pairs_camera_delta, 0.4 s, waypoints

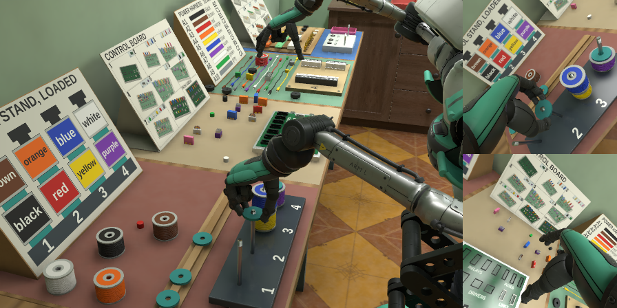R 138 -283 1402, 0 88 47, -95 -14 27, 96, tips 15 -12 123, 23 106 124, 6 106 125, -10 40 67, -21 39 60. L 39 104 910, -1 88 47, 80 29 -53, 32, tips 15 -21 124, 24 -69 125, 6 -68 125, -10 -43 56, -22 -42 51. Base. Camera 1436, 0 -88 -47

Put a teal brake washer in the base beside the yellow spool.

R: position x=+0 y=+0 z=+0 thumb thumb_x=+0 thumb_y=+0 thumb_z=+0 index index_x=+0 index_y=+0 index_z=+0 middle middle_x=+0 middle_y=+0 middle_z=+0 ring ring_x=+0 ring_y=+0 ring_z=+0 little little_x=+0 little_y=+0 little_z=+0 | L: position x=+0 y=+55 z=+29 grip=-15 thumb thumb_x=+0 thumb_y=-12 thumb_z=-3 index index_x=-1 index_y=+7 index_z=-1 middle middle_x=+0 middle_y=+6 middle_z=-2 ring ring_x=+0 ring_y=+0 ring_z=+0 little little_x=+0 little_y=+0 little_z=+0 | base forward=+0 left=+0 turn_left=+0.0
